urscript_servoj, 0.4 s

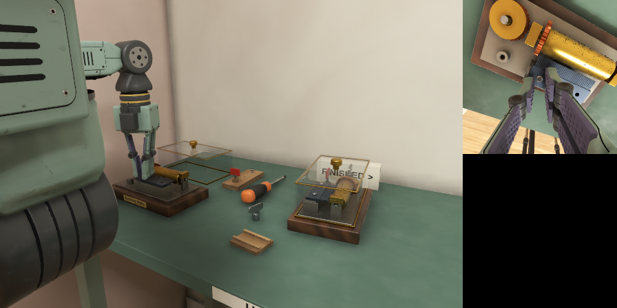R joints -88 109 85 105 70 90 -35, 624 257 900, -1 0 -100, 30 -96 0, 14. Torso joints 594. Base. Camera 80 -282 1143, 84 47 -28, 48 -88 -3
servoj([-1.5358, 1.9054, 1.4779, 1.8341, 1.2176, 1.5736, -0.6137])
rq_move(226)
set_torso([0.594])
set_base([0.000, 0.000, 0.0000])

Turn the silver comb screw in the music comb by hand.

servoj([-1.5261, 1.9059, 1.4842, 1.8360, 1.2217, 1.5629, -1.5955])
set_base([0.000, 0.000, -0.0001])
